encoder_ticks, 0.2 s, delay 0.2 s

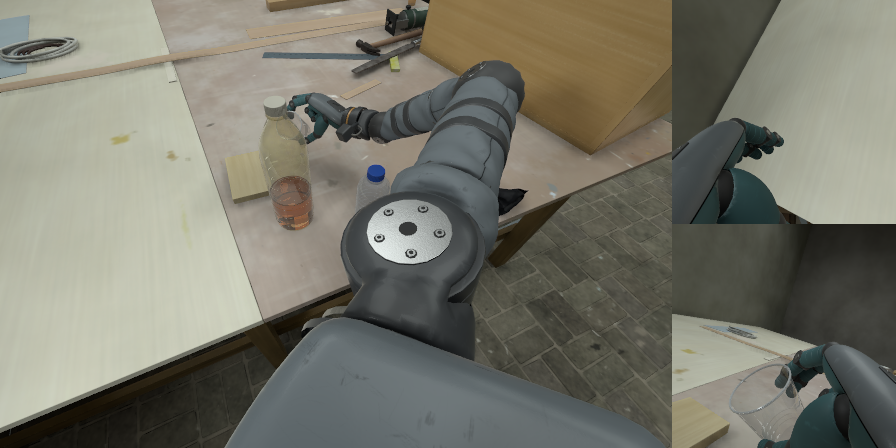R joints 77 102 -123 73 68 40 52, 377 -605 108, 73 8 -68, 64 -43 64, 50, tips 15 12 125, 24 78 125, 6 77 125, -10 41 61, -22 40 55. L joints 100 11 -73 80 -118 96 -116, 522 -24 286, 0 0 -100, -100 0 0, 96, tips 15 12 123, 21 -106 124, 4 -106 125, -13 -107 122, -28 -104 102. Torso joints 756. Camera 80 -73 530, 20 -56 -80, -94 -35 0
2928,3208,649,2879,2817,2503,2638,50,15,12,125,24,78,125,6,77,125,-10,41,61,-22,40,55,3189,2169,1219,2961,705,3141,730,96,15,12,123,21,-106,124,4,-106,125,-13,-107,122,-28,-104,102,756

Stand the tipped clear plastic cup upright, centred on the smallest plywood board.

2896,3104,652,2786,2763,2559,2893,35,16,17,125,23,75,126,6,77,125,-10,41,62,-21,41,55,3189,2169,1219,2963,705,3141,731,96,15,12,123,21,-106,124,4,-106,125,-13,-107,122,-28,-104,102,756
